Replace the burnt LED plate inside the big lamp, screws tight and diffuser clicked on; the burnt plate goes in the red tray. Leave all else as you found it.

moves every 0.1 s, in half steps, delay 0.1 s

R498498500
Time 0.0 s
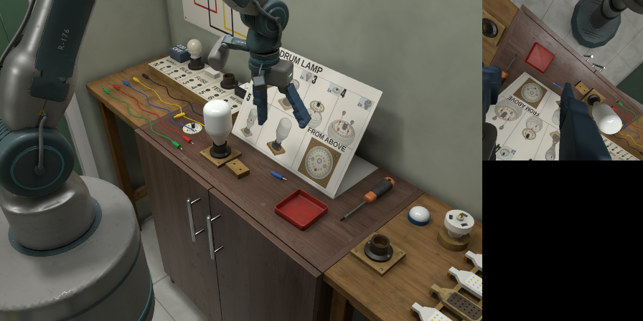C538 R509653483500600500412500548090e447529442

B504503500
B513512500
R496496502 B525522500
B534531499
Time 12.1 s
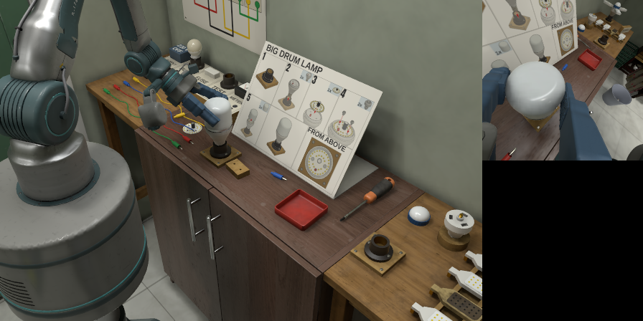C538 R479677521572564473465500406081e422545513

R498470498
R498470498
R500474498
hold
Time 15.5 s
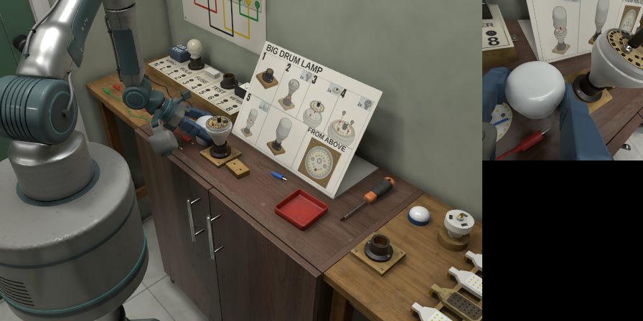C538 R472707545577564500499500400088e419572534

R500496496
R498494494
R496494492
R494490494
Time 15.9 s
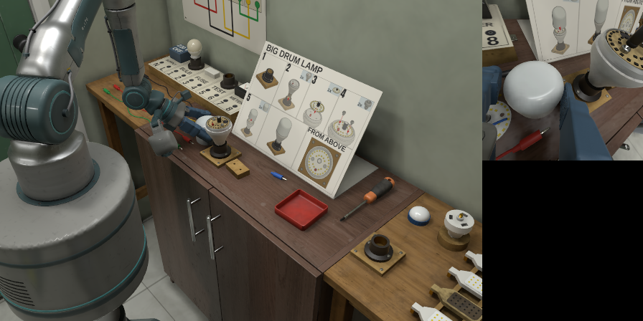C538 R472707545577564499499500400090e419572534

R490484495
R482472497
R472460497
R464452490500504500500
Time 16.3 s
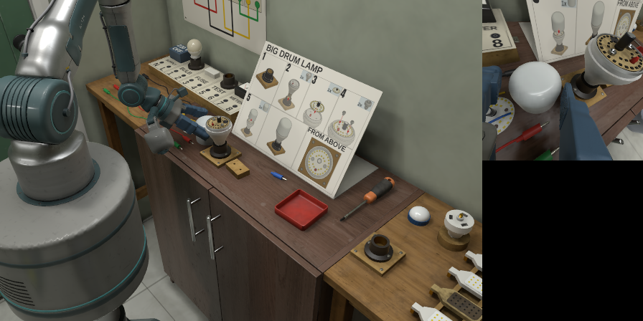C538 R468702544577564500499500400090e415567532

R461448482502506500497
R462450456506516500500
R464454430510526503492
R471458406514540503500
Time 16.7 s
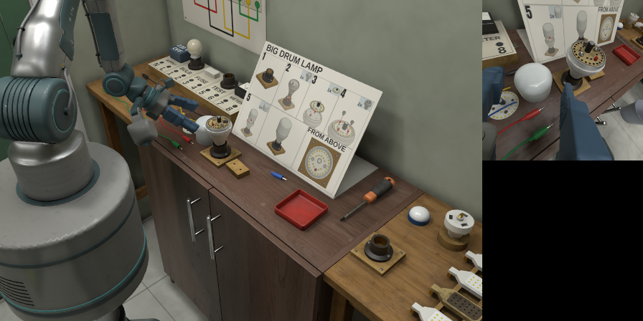C538 R461693538577564495491503400082e409559528

R478464391518552501495
R488470385524564499500
R496474388526572497496
R505476396528574493500
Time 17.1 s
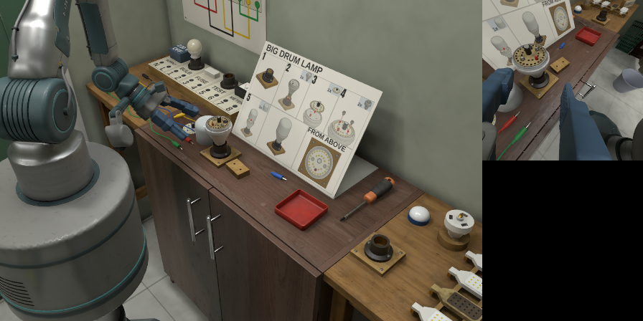C538 R457686516571567477455518413073e408550521

R509480404528576491496
R513482413529576489500
R514484421527576489496
R518486429527574487500
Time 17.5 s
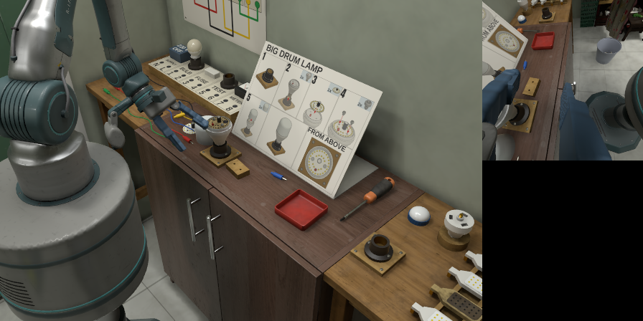C538 R459682497557570457419536454065e416544514

R519490435525574485497
R519490439523574483500
R521490445523572483496
R523492449523572481500
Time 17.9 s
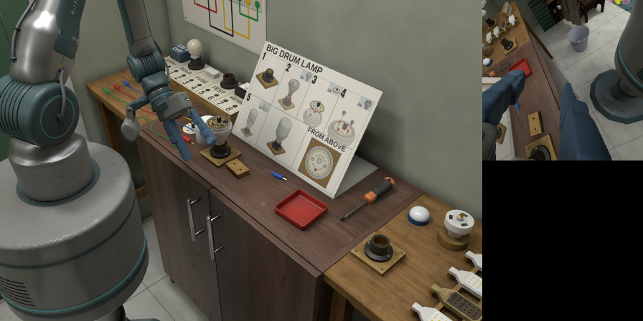C538 R463680484537575445413549509058e428540504

R525494451521574481497
R528494453519574481500
R530494457519574479497
R530496459517574477500
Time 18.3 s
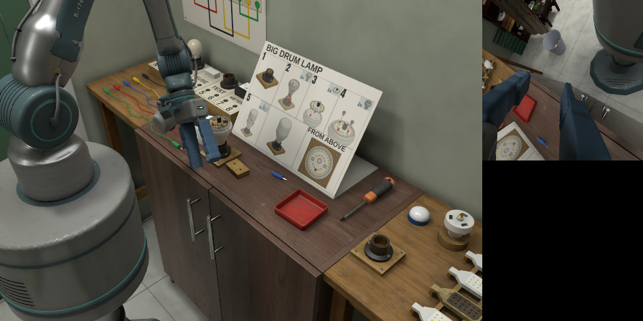C538 R469679474516580443439554558052e438537493

R534496462517574477496
R538498464515574477500
R540498466515574477497
R544500468515574477500
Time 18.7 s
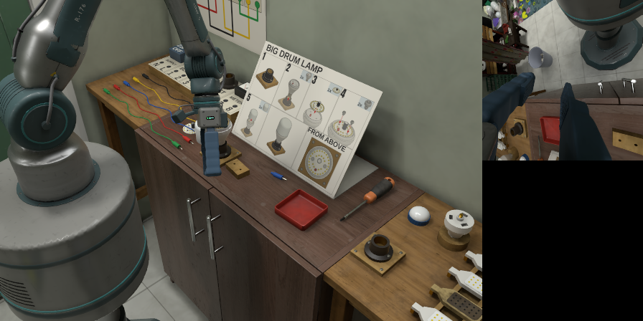C538 R477679467499586449489551586045e447536482

R548500470513574477500
R551502473511574477500
R553502475511572479497
R559502475513572477500
